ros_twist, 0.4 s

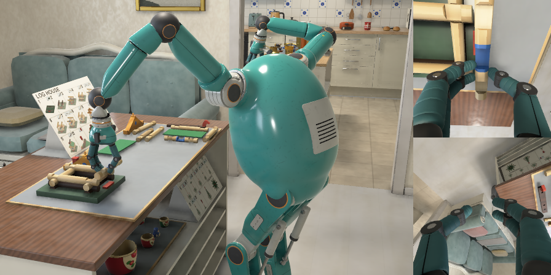R 405 -399 285, 27 -12 -95, 1 99 -12, 32, tips 0 -25 145, 12 24 147, -12 24 147. L 218 634 106, 1 0 -100, -90 -43 0, 17, tips 0 17 145, 12 -17 147, -12 -17 146. Base. Camera -1017 1465 669, 65 -70 -30, -73 -68 -1

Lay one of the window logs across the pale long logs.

right_twist: {linear: {x: 0.000, y: 0.000, z: 0.000}, angular: {x: 0.00, y: 0.00, z: 0.00}}
right_gripper: {position: 0.032}
right_thumb: {thumb_x: 0.000, thumb_y: 0.000, thumb_z: 0.000}
right_index: {index_x: 0.000, index_y: 0.000, index_z: 0.000}
right_middle: {middle_x: 0.000, middle_y: 0.000, middle_z: 0.000}
left_twist: {linear: {x: 0.103, y: 0.035, z: 0.008}, angular: {x: -0.01, y: 0.00, z: -0.01}}
left_gripper: {position: 0.002}
left_thumb: {thumb_x: 0.000, thumb_y: 0.000, thumb_z: 0.000}
left_index: {index_x: 0.000, index_y: 0.000, index_z: 0.000}
left_middle: {middle_x: 0.000, middle_y: 0.000, middle_z: 0.000}
cmd_vel: {linear: {x: 0.000, y: 0.000}, angular: {z: 0.000}}
